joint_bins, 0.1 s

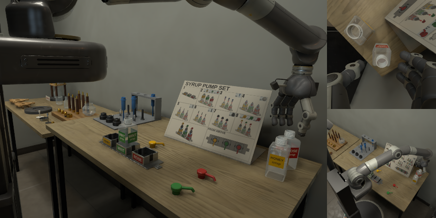R joints 7 74 -20 45 1 75 -106, 786 -178 162, 0 2 -100, 46 89 2, 81, tips 0 -53 175, 30 51 178, 0 51 178, -30 51 178. Torso joints 924. Base. Camera 1 -557 381, 53 82 -23, 84 -54 3

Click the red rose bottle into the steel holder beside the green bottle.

129 133 129 126 129 125 129 136 128 128 128 128 128 128 128 128 128 128 128 128 128 128 128 128
